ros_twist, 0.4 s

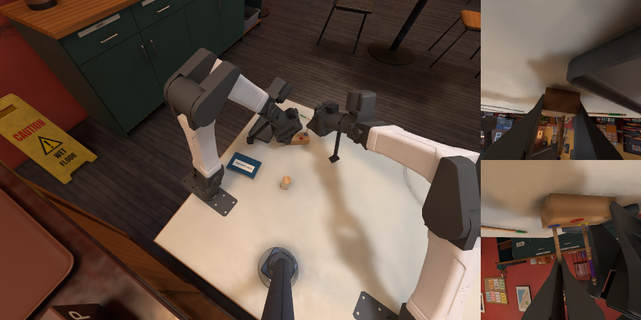R 451 152 873, 28 83 -48, -95 32 0, 4. L 397 204 819, 47 -53 -71, 76 65 2, 39. Camera -104 42 1432, 43 33 -84, 60 -80 0

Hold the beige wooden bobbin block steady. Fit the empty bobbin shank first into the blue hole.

right_twist: {linear: {x: 0.000, y: 0.000, z: -0.027}, angular: {x: -0.01, y: 0.01, z: 0.00}}
right_gripper: {position: 0.000}
left_twist: {linear: {x: 0.000, y: 0.000, z: 0.000}, angular: {x: 0.00, y: 0.00, z: 0.00}}
left_gripper: {position: 0.036}
